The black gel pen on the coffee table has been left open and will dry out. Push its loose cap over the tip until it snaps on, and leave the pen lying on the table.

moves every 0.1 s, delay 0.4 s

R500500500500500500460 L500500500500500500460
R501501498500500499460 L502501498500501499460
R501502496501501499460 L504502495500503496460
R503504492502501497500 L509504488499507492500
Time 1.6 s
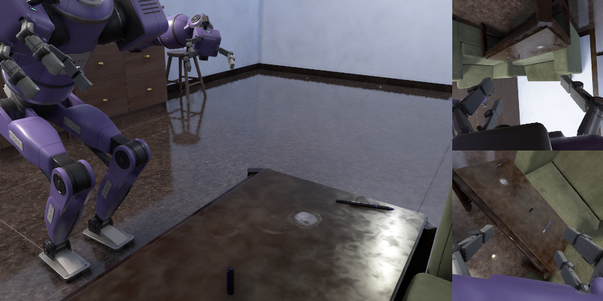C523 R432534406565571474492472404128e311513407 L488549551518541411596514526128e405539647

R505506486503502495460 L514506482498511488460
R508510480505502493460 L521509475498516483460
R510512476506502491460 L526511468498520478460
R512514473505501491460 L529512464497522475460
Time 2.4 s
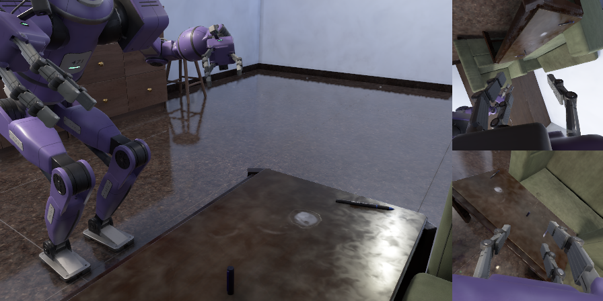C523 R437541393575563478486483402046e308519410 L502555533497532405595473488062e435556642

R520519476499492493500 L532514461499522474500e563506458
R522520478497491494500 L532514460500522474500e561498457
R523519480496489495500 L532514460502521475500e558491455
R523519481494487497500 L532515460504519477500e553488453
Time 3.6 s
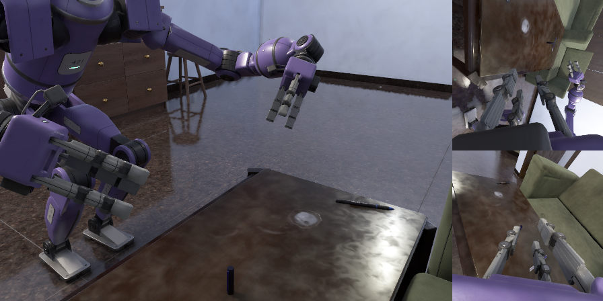C523 R464565368587548510528468410035e334530396 L540572483463564433497427432035e506554583

R523517497490486501500 L531513455518501485500
R521515501492489501500 L530513459518501486500
R518513504494491500500 L527512464515500487500
R514510506496493500500 L522510473512500489500
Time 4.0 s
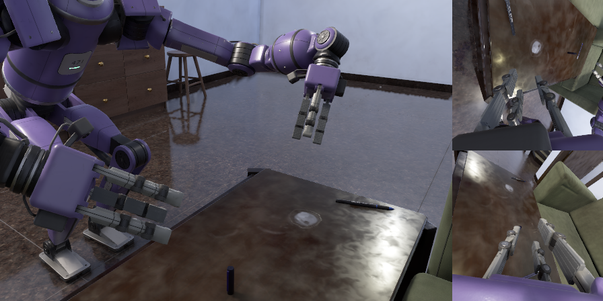C523 R477575364581552527554453430035e354544394 L556579462478588458476453415035e515544554

R509506504497496500500 L516508483508500492500
R505503502 L509505490504500495500
hold
hold
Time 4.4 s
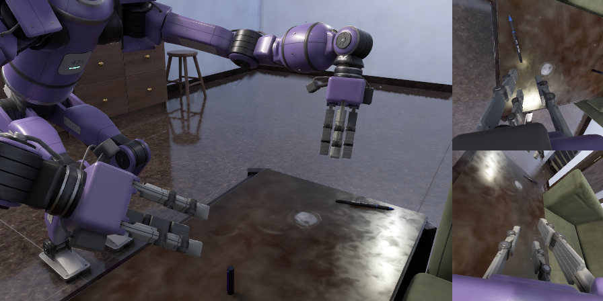C523 R484580366577554533562448441035e367548394 L567583450491597476469475408035e514531525

hold
hold
R500502500 L500503499
R500510500e500508499 L500510499e499514496
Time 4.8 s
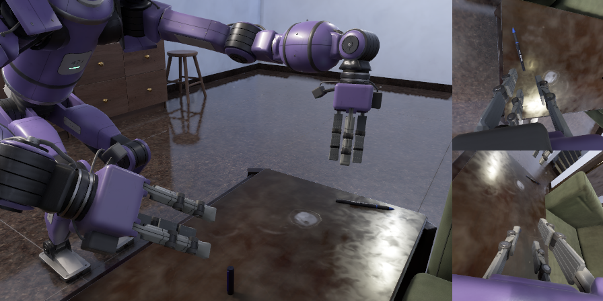C523 R485581366577555533562448442035e368548394 L569584447495598480468479408035e512529519

R500519500e500516498 L500519499500500501500e500528496
R501525500500500501500e500522497 L500526500e501536498
R501522499e499521497 L500523500e502535499
R500519500e499520498 L500519499e501532500
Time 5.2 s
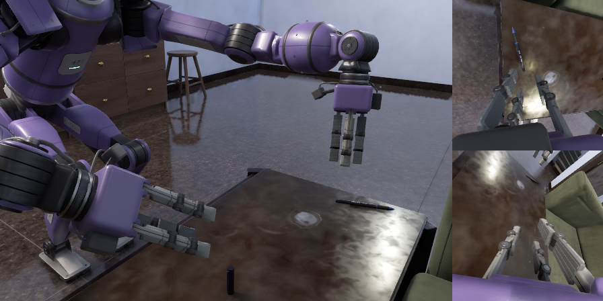C523 R485582366577555533562447442035e368549394 L569585447495598479468479408035e512531518

R499517500e498518498 L500518500e501530499
R500515500e498516498 L500516500e500528499
R499509501e498511498 L499510500e499521497
L499503500e498509497
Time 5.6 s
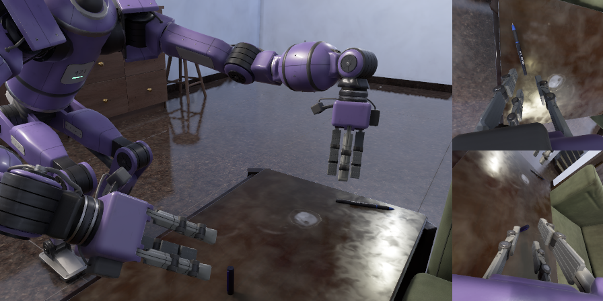C523 R485594366576555533563448442035e368559393 L569597447495598479468479408035e512546518

R500500500500500499500
hold
hold
hold
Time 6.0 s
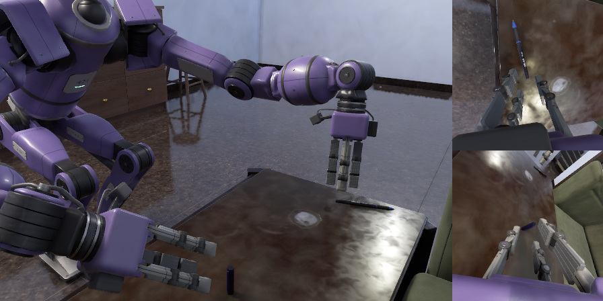C523 R485597366577555533563448442035e367563392 L569600447494598479468479408035e512555517

hold
hold
hold
R503501502500499500500 L501502499500500499487
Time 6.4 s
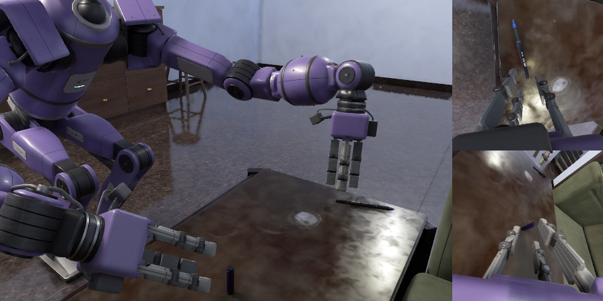C523 R485597366577555533562447442035e367564392 L569600447494598480468479408035e512554517

R508503504500498500500 L503505498
R514506506500497500500 L506510497
R518508508500497500500 L507512497
R518508508500497501500 L506511496
R516508508 L504510497500499499500
R515509507 L503508498
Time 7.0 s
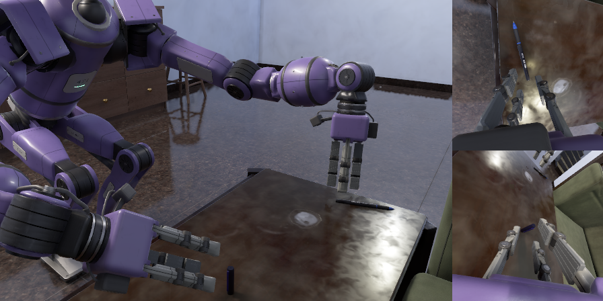C523 R489599368576555536564447444035e371565393 L571603446495598480468479408034e511553515

R513510506 L501508499
R510508505 L500506498
R507505504 L500505499
R504503502 L500502499
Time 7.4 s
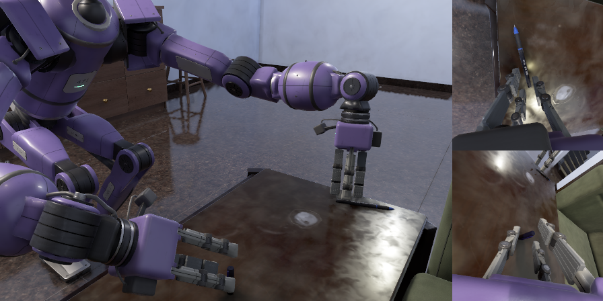C523 R496602371574555537566448446035e379567394 L572607445496598480469479407022e511552512

hold
R501500500
R500500500500500500465 L500502499500500500478
R500500500
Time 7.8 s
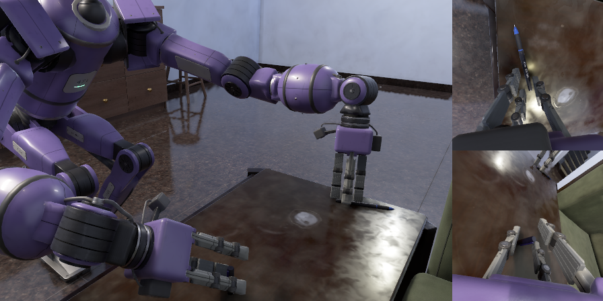C523 R499605373574555537566448446035e382568395 L572609445496598480469479407022e510551511

hold
L500502500
hold
hold
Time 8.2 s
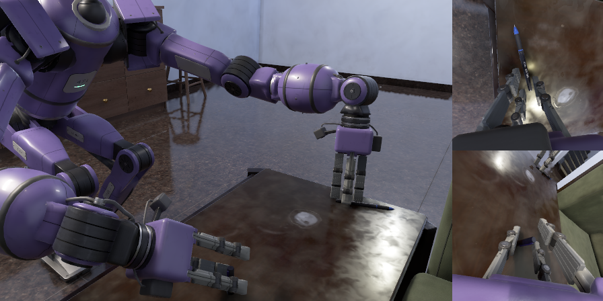C523 R499605373574555537566448446035e382568395 L572609445495598480468480407022e510551511

hold
hold
hold
hold
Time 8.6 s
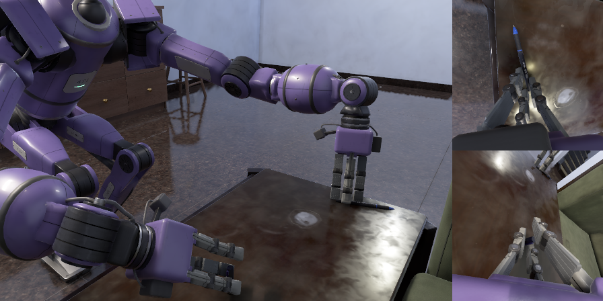C523 R499605373574555537566448446009e382568395 L572609445496598480469479407008e510551511

R500495500 L500495500
R500489500 L500487500
R500478501501501499500 L498474499499502498500
R501468503502503499500 L496465499498505495500
R504462507506508499500 L491467498497511489500
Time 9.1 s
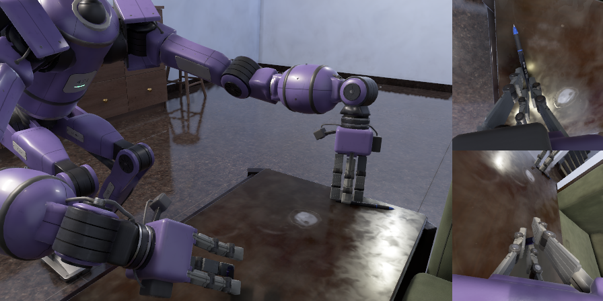C523 R499604373574555537566448446008e382568394 L572608445496598480469480407008e510551511

R506459511511513499500 L487475497496516484500
R508462514515517499500 L483485496495520481500
R509466517517521498500 L482490496494521480500
R511469518518523498500 L481492496493522479500
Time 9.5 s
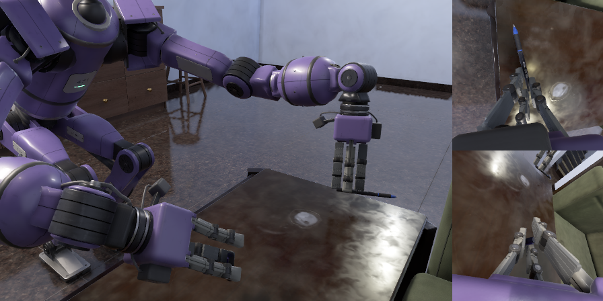C523 R500594374576554535563449442008e378564392 L571597444501598478462480410008e512555518

R510470518519523498500 L481492495493522479500
R509472517518521498500 L483493496494520480500
R508474517517519498500e496486496 L485493496495518482500
R508476516516519498500e503500500 L485493496495518483500
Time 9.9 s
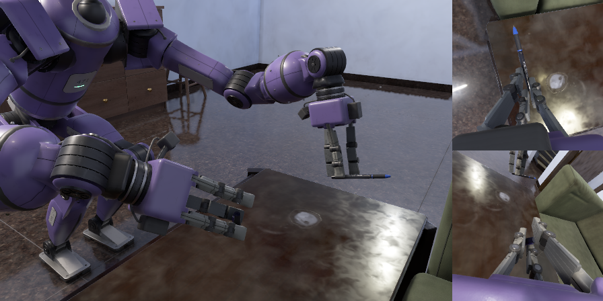C523 R503578380586546524542464417008e370558390 L564590443522592467433489426007e511568532

R509475516516519498500 L485493496495518482500
R509474516517520498500 L484493496494518481500
R510472516518522498500 L482493496494520480500
R511471516519524498500 L481492495494521479500
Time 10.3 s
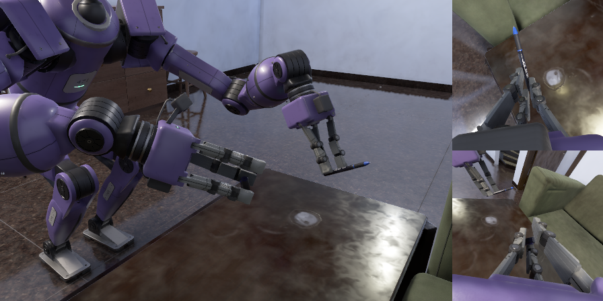C523 R507566388592539507513486402008e368552388 L556587441535580451414507449007e510575545

R511473517518523498500 L481491495493521480500
R511477517516521498500 L480490494494519481500
R512487517513516499500 L481488491495515485500
R513497517509511500500 L482487489497511489500
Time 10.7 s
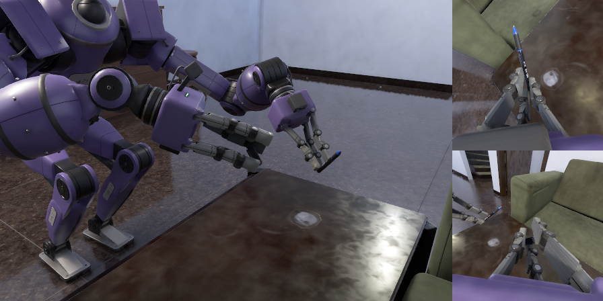C523 R512552396591538485478516404008e379562391 L548583439540561431409534477007e508579557

R511504513504505500500 L486488490498506494500
R508505509e510502504 L491491492
R503504503e502499500 L496496495
R501502501
